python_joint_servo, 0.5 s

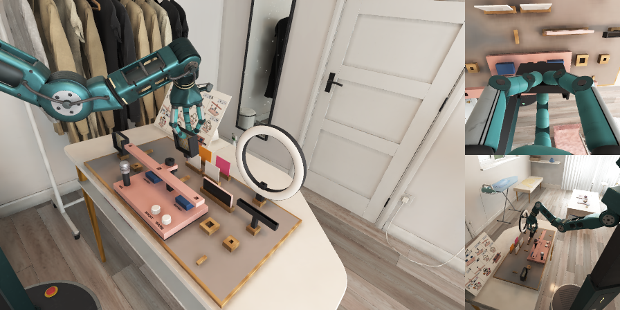R joints -42 48 69 38 -100 110, 458 424 261, 11 4 -99, 53 -85 2, 11, tips 0 -9 150, 8 5 151, -19 11 152. Torso joints 771. Base. Camera 739 -209 595, -18 84 -51, 96 27 11
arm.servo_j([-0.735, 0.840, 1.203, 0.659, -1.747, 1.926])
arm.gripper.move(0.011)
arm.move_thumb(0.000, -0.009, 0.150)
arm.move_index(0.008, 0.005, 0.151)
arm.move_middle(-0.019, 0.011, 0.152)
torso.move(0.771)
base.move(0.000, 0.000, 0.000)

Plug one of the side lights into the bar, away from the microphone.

arm.servo_j([-0.504, 0.989, 0.906, 0.715, -1.865, 1.738])
arm.gripper.move(0.000)
arm.move_thumb(-0.001, -0.001, 0.145)
arm.move_index(-0.010, 0.001, 0.140)
arm.move_middle(0.004, -0.003, 0.138)
